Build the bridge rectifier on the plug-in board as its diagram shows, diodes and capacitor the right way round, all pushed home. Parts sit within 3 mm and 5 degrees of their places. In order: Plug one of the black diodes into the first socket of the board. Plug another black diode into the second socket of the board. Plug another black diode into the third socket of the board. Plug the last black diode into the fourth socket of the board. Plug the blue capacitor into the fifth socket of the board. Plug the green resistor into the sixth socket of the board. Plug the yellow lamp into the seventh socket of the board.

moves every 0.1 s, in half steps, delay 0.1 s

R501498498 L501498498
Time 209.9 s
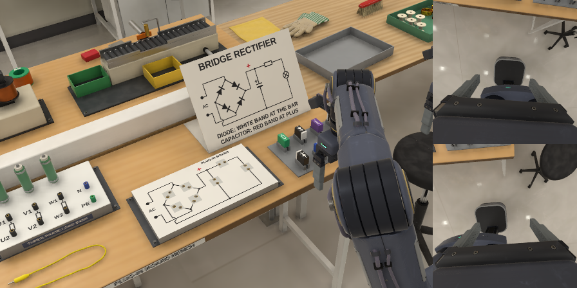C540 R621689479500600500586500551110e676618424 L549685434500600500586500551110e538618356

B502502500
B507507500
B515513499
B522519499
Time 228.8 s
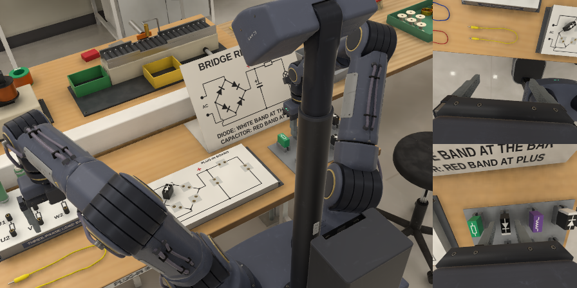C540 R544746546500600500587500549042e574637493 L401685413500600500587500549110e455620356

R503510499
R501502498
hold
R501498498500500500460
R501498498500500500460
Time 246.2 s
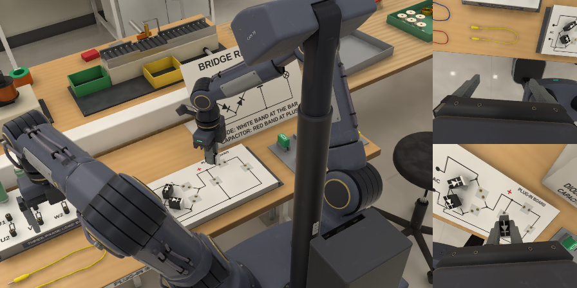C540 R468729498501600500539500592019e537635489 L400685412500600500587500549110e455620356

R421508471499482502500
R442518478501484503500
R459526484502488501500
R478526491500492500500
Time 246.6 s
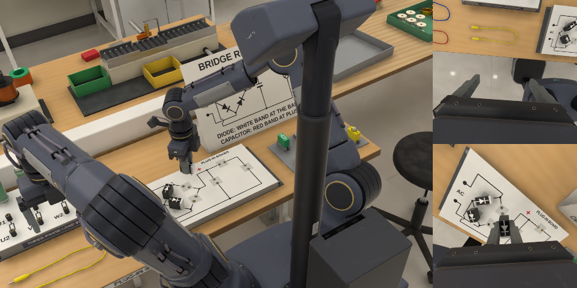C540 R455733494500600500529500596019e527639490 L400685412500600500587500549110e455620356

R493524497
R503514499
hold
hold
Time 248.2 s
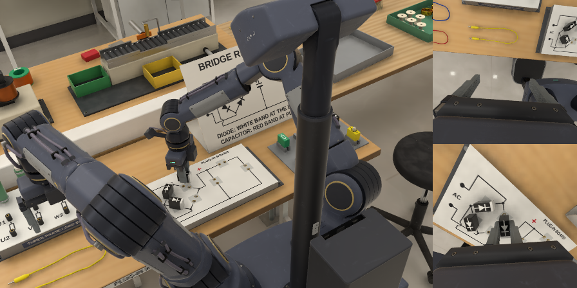C540 R453741493501600500526500596019e522645492 L400685412500600500587500549110e455620356

R503508499
R502510501
R502512501
hold
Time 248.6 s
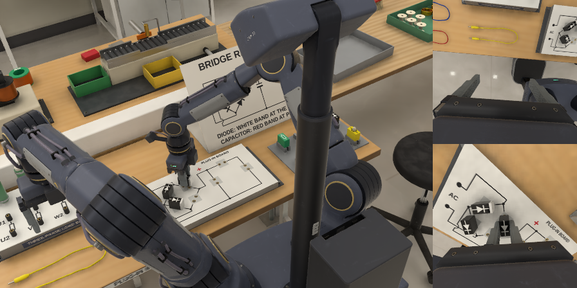C540 R453744493500600500526500596019e520646492 L400685412500600500587500549110e455620356

hold
hold
R503512499
R503522499
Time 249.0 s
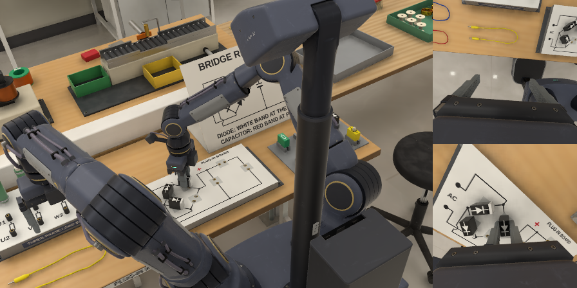C540 R453745493500600500526500596019e520646492 L400685412500600500587500549110e455620356

R504524500
R504524500
R504522500500500500500
hold
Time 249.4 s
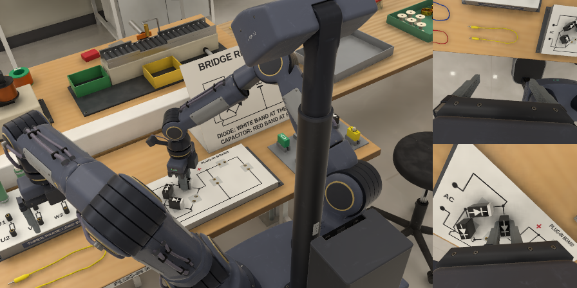C540 R453747493500600500526500596019e519647493 L400685412500600500587500549110e455620357

hold
R504506500
R504496500
R504492500
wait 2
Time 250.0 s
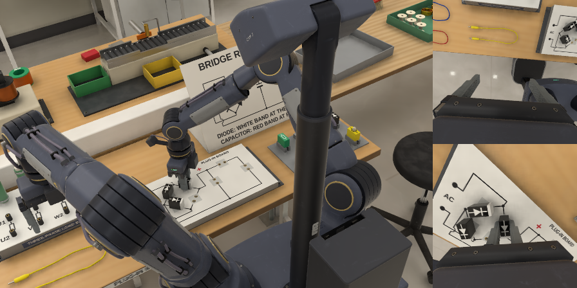C540 R453747493500600500526500596019e520647493 L400685413500600500587500549110e455620357

hold
R503492499500500500523
hold
hold
hold
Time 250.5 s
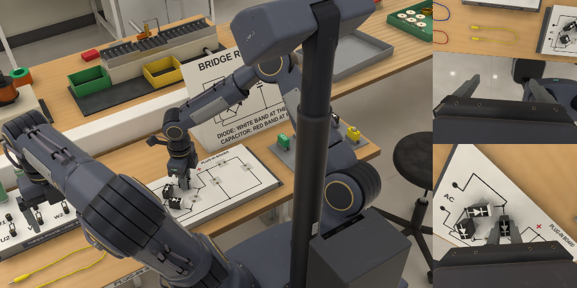C540 R453747493500600500526500596025e520647493 L400685412500600500587500549110e455620356

R503494499
hold
R503498499
R503484499
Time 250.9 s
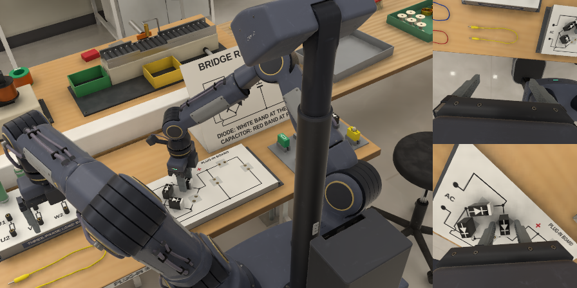C540 R453746493500600500526500596042e520647493 L400685412500600500587500549110e455620356

R503468499
R508450502
R520440510500502500500
R548448525500506500500
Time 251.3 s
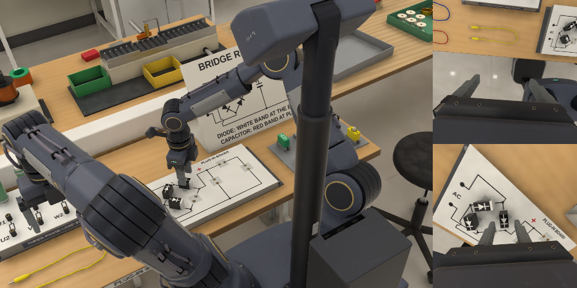C540 R455736494500600500527500596042e525642491 L400685412500600500587500549110e455620356

R577464542500512500500
R598480554500516500500
R608494561500518500500
R608500561500518500500e582484504
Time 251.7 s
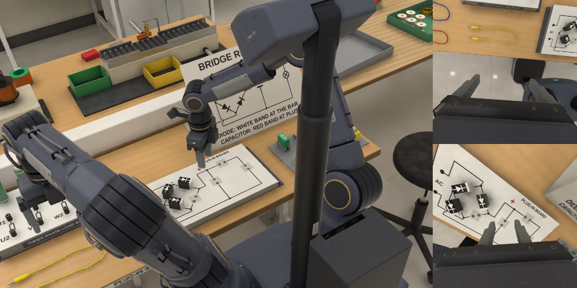C540 R471732504500600500536500593042e537636491 L400685412500600500587500549110e455620356

R609500560500520500500e580486501
R609498560500520500500e571486495
R608498561501518498500e567488490
R606500560501518498500
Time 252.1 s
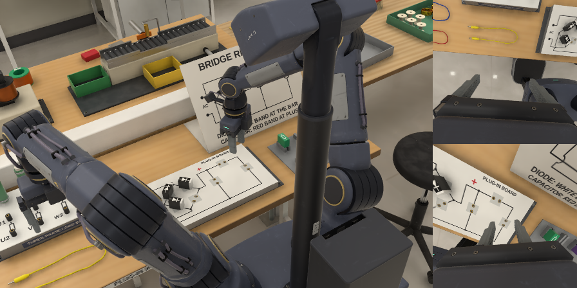C540 R498732519500600500551500586042e559632490 L401685412500600500587500549110e455620356

R608500561500520500500
R609498560500520500500
R609498560500520500500
R608498561500518500500
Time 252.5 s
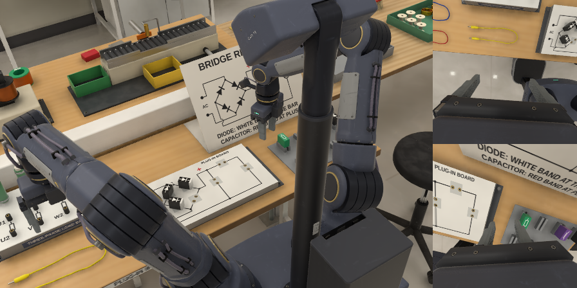C540 R522732533499600500563500578042e570631487 L401685412500600500587500549110e455620356

R610498562501518498500
R606498560501520498500
R606500560500520500500
R605500558500520500500
